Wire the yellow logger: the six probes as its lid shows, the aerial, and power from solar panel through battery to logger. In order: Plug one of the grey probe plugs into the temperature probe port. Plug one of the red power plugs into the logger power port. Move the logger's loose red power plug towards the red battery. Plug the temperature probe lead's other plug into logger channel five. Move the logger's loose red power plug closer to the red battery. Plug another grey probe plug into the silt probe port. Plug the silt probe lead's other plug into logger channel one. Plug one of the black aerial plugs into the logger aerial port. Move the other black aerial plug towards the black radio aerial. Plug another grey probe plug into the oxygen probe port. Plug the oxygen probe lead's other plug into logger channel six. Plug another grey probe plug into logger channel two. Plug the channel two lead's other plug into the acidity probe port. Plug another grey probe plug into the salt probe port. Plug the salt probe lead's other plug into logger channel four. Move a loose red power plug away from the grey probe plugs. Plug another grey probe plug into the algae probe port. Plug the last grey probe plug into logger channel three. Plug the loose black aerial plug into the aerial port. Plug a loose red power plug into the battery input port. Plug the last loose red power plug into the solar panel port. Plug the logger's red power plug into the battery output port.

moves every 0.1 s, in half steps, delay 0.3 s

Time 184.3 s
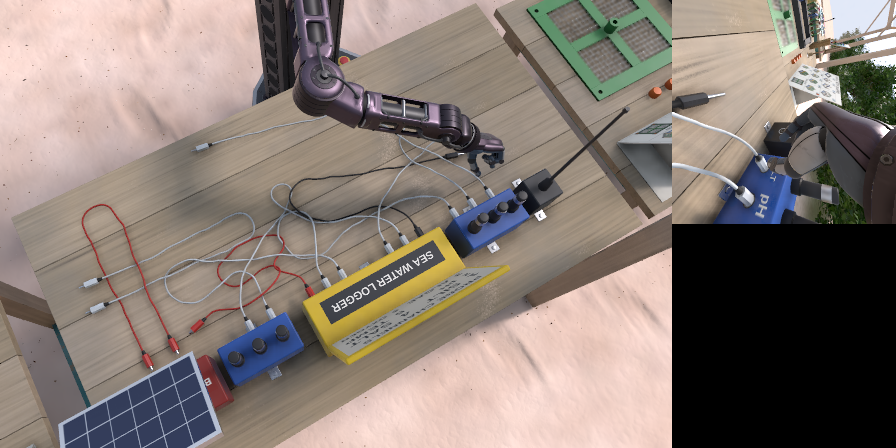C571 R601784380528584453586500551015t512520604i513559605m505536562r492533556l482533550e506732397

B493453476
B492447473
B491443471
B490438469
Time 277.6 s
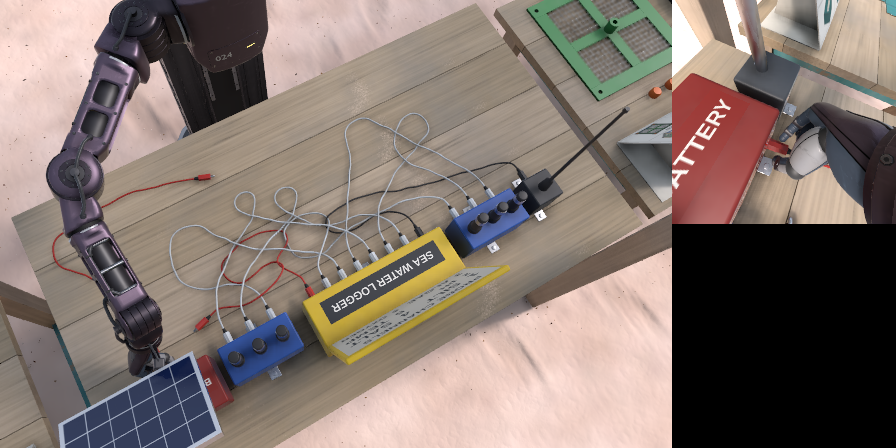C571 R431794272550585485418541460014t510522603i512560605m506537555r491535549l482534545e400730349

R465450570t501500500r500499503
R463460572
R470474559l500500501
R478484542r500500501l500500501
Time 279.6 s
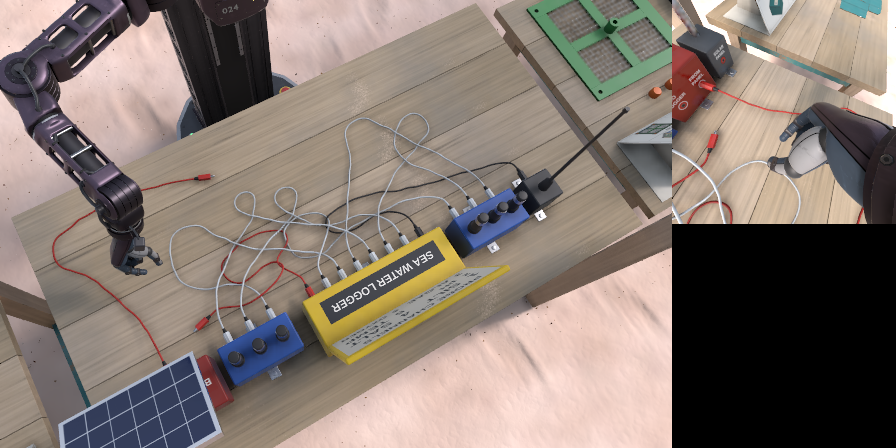C571 R423777324551585485418541460014t513520604i513559605m506536562r492533555l482533550e378722390

hold
hold
hold
hold
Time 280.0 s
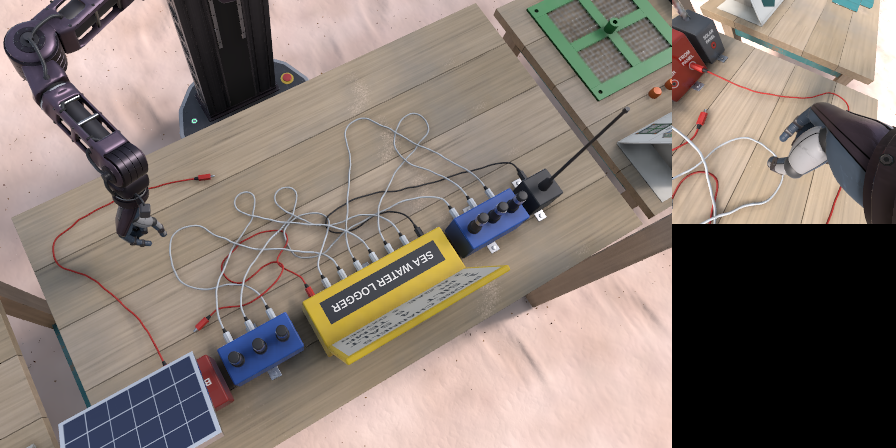C571 R424777336551585485418541460014t513520604i513559605m506536562r492533555l482533550e379722404

hold
hold
hold
R503502512498490502500
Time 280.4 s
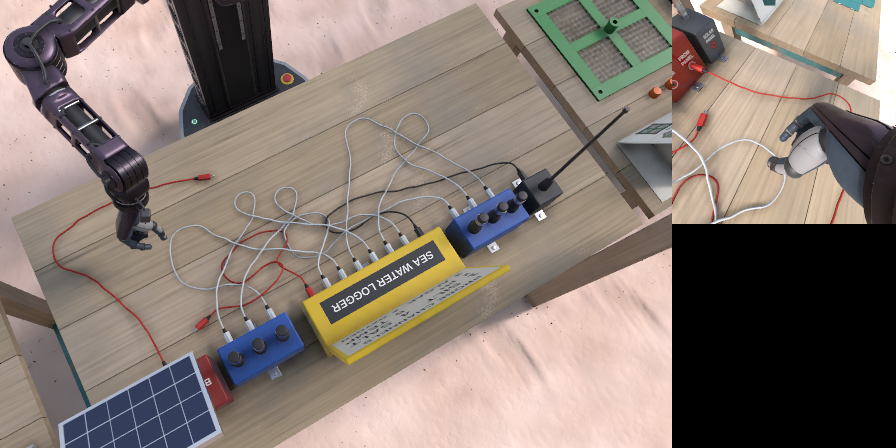C571 R424778334551585485418542460014t513520604i513559605m506536562r492533555l482533550e379722404

R505504528495476507500
R507508552491456513500
R507512572487440515500
R511516585481426516500
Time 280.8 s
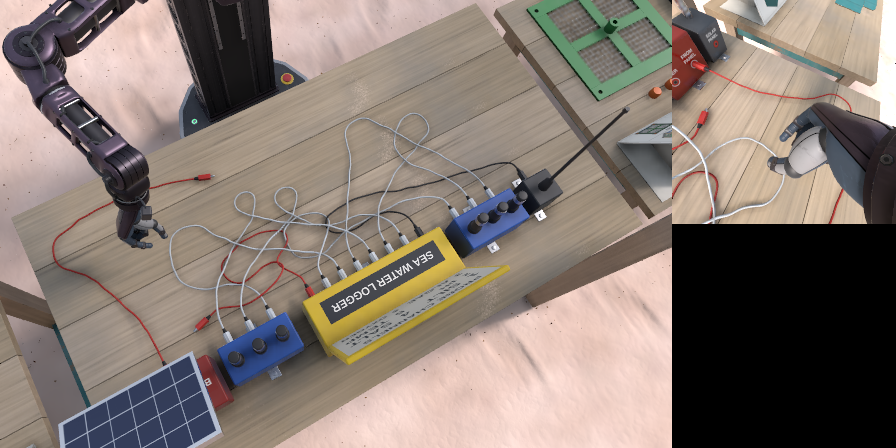C571 R424778336550585486420540456014t513520604i513559605m506536562r492533555l482533550e379722404

R511516593480420516500
R512516597477418514500
R512518597475418511500
R512520597474420505500
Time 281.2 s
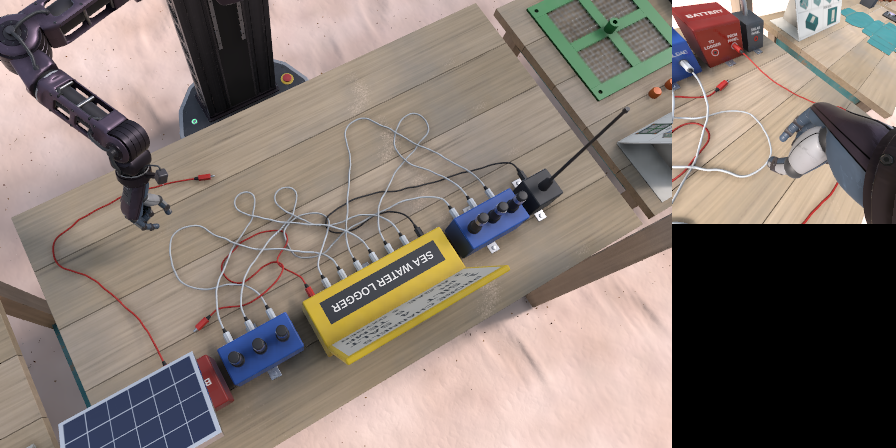C571 R425781350545590497442527423014t513520604i513559605m506536562r492533555l482533550e370725412

R513522591476424502500
R516528575480440500500e470514559
R517534553486458499500e483512534
R517532528494476499500
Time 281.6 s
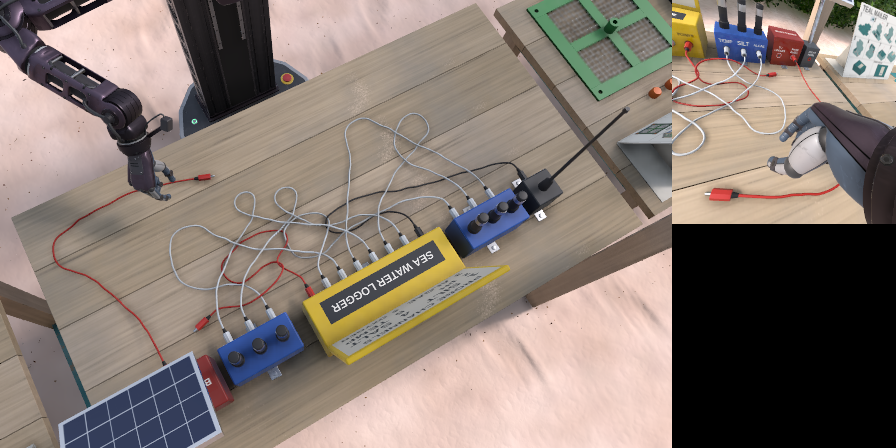C571 R427785369538593504490508401014t513520604i513559605m506536562r492533555l482533550e359729426

R513524513
R508514503
hold
hold
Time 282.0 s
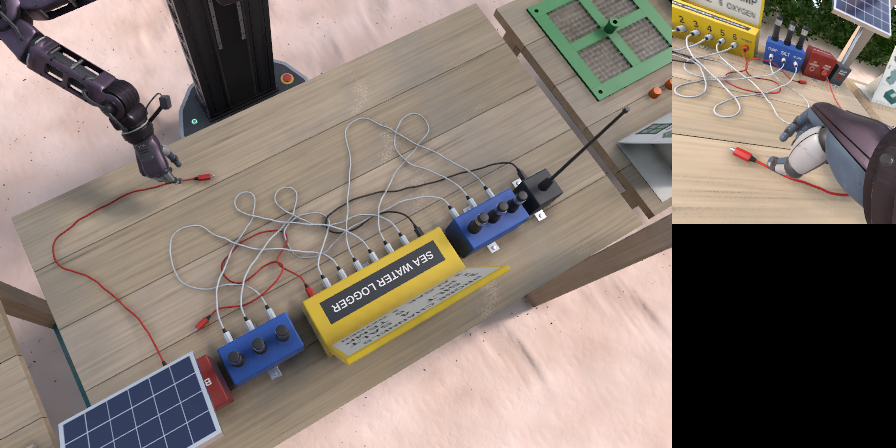C571 R430790378536593506516500401014t513520604i513559605m506536562r492533555l482533550e355732434

hold
hold
hold
R502500498
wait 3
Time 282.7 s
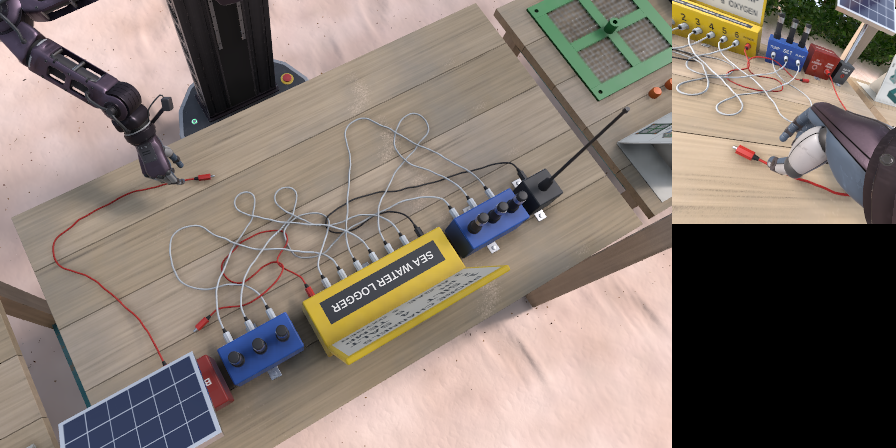C571 R430792378537593506516500401014t513520604i513559605m506536562r492533555l482533550e355732432

R510510503500500498500
R521520506500498498500
R533532511
R541538512500498498500
R537542510500498498500
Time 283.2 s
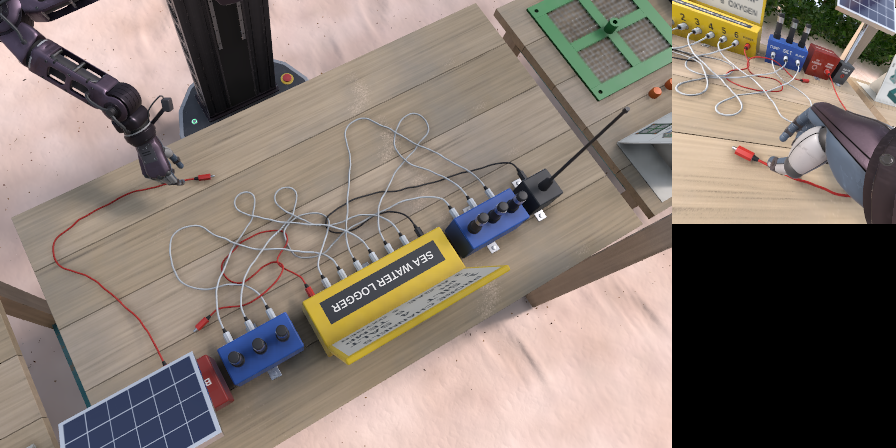C571 R431792378537593506516500401014t513520604i513559605m506536562r492533555l482533550e356731432

R525540508
R515530505
R508520503
R504510502
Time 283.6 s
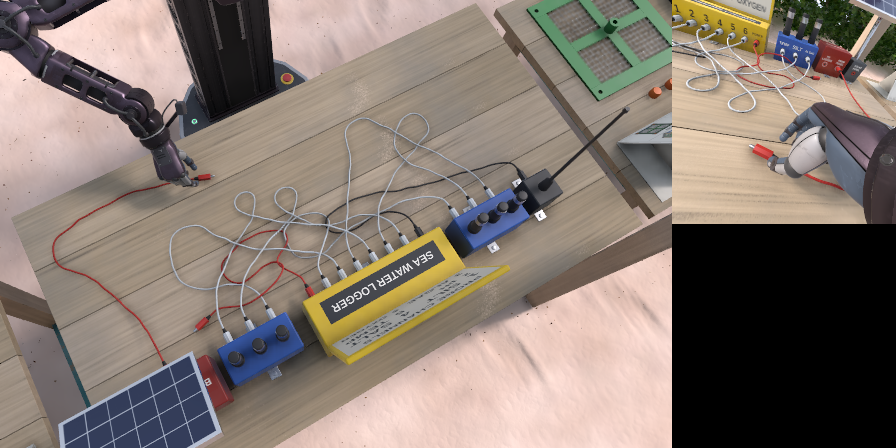C571 R437799380538592507517500402014t513520604i513559605m506536562r492533555l482533550e360731424

hold
hold
Rt500504500i500496500
hold
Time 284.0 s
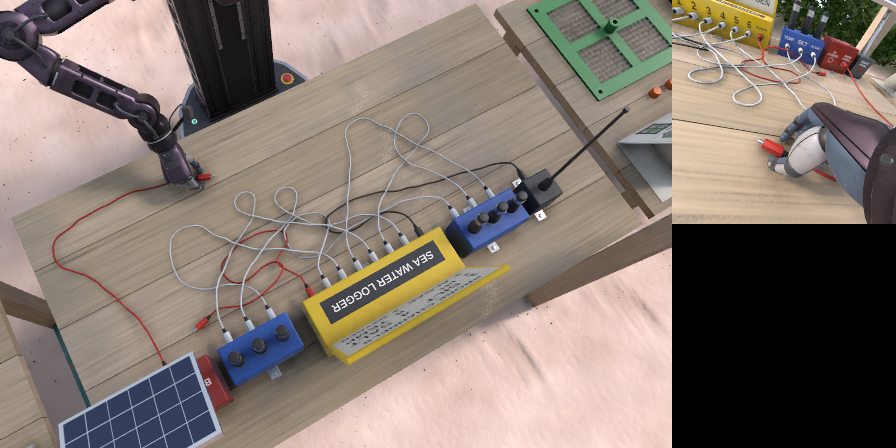C571 R439804380538592507518500402014t513520604i513559605m506536562r492533555l482533550e363731420

R502502500i500496500
Rt499504500i500495500
hold
Rt499504500i500495500
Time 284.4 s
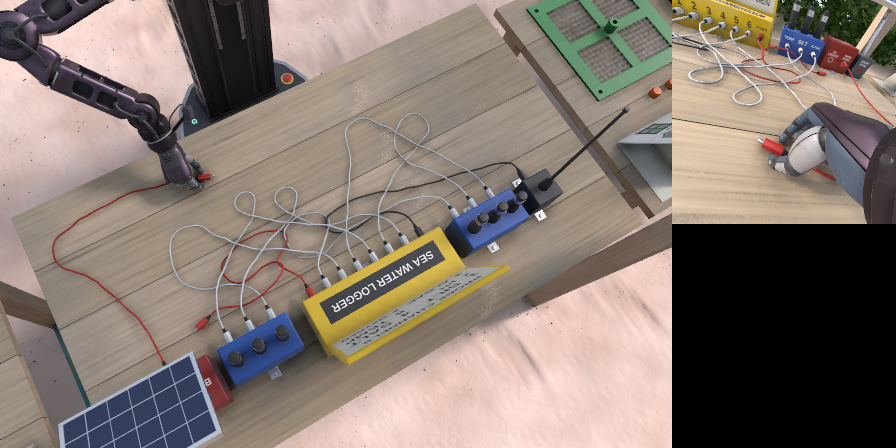C571 R439804380538592507518500402011t513523604i513556605m506536562r492533555l482533550e363731421

Rt500504500i501494500
Rt500505500i501495500
Ri501494500
Rt500506498i501494498
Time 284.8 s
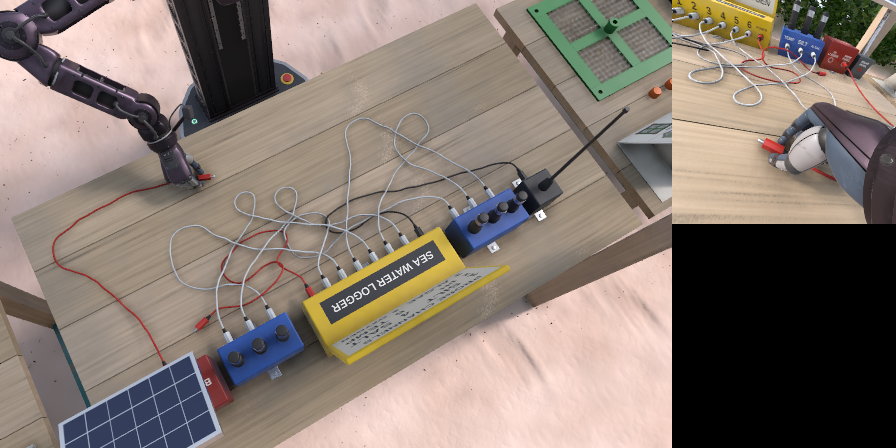C571 R439804380538592507518500402006t513525605i513552606m506536562r492533555l482533550e363731420

Rt500515495i502486494m500500498r500501498l501500499
Rt502523490i504479489m500500497r500500497l501500498
Rt502525489i504479489
R502498500t502525490i504479490m500500497r500500498l501500498
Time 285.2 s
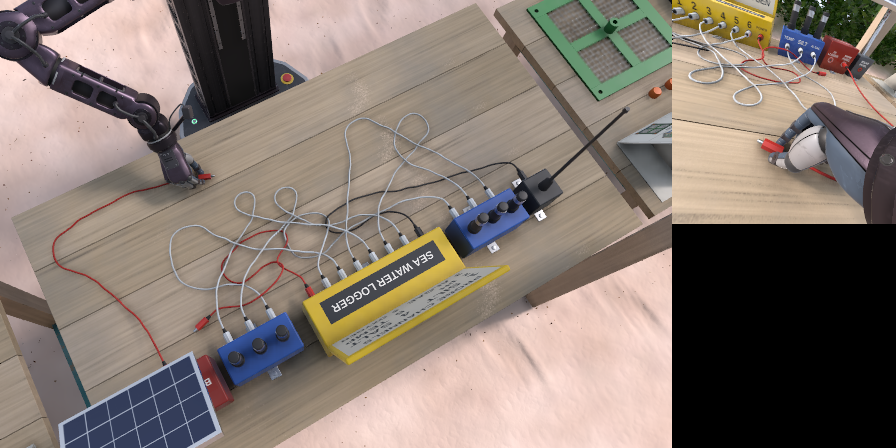C571 R439804380538592507518500402004t513526605i514548606m506536562r492533555l482533550e363731420

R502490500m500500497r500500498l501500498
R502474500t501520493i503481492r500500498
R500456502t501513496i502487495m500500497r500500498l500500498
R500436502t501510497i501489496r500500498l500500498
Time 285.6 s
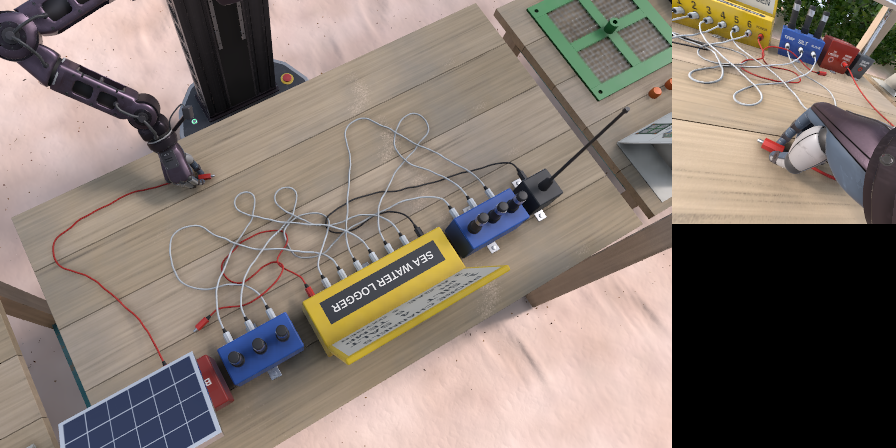C571 R439804380538592507518500402002t513527604i514548605m506536559r492534552l483533547e363732420

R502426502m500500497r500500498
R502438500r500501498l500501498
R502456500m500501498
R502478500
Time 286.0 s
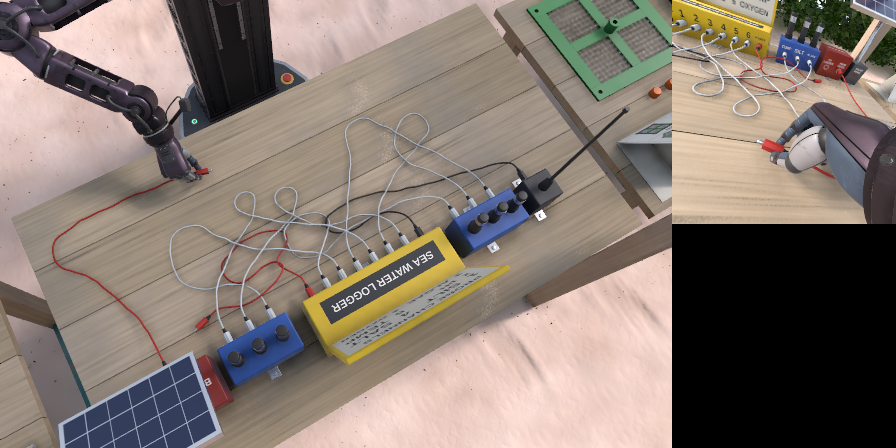C571 R439795380538592507517500402003t513527604i513549606m506536555r492533550l482533545e360731424

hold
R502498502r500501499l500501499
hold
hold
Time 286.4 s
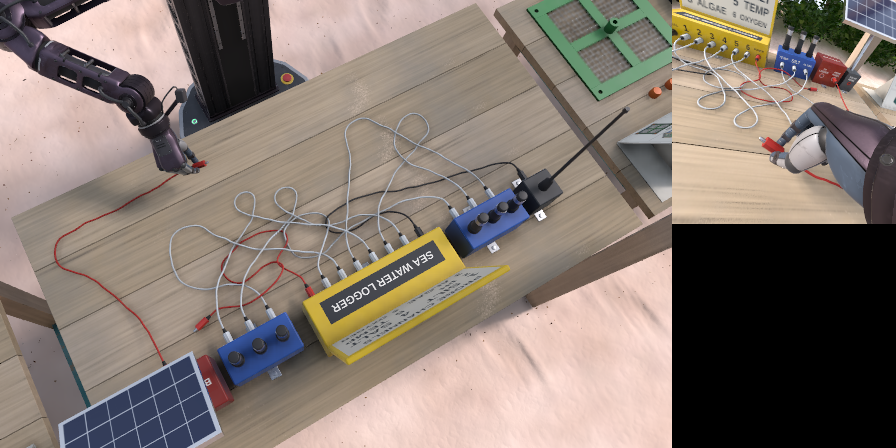C571 R439787380538592507518500402003t513527604i513549605m506537553r492534548l482534543e358731427

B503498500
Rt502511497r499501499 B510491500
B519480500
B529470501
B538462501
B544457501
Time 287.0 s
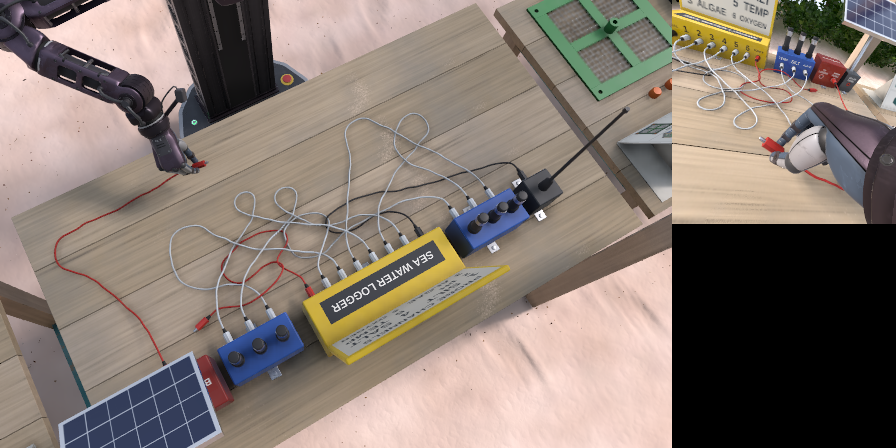C571 R439786379538592506518499402003t513527604i513548605m506537553r492535547l482535542e358731425

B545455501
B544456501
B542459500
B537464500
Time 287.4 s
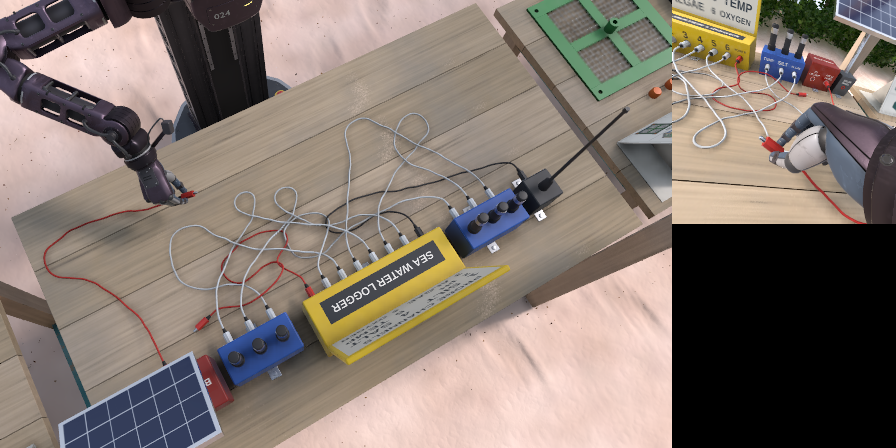C571 R433787359538592507518500402003t513527605i513548605m506537553r491536547l482535542e352731406

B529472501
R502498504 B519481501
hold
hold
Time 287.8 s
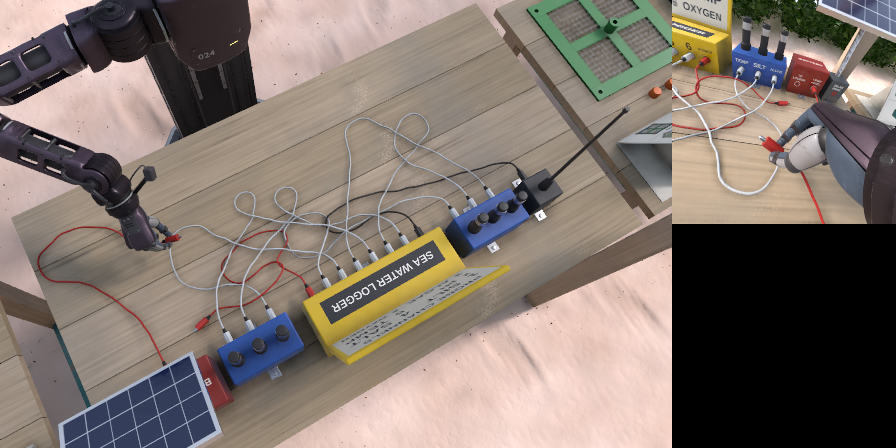C571 R427787335538592507518500402003t513527605i513548605m506537553r491536547l482535542e346731382

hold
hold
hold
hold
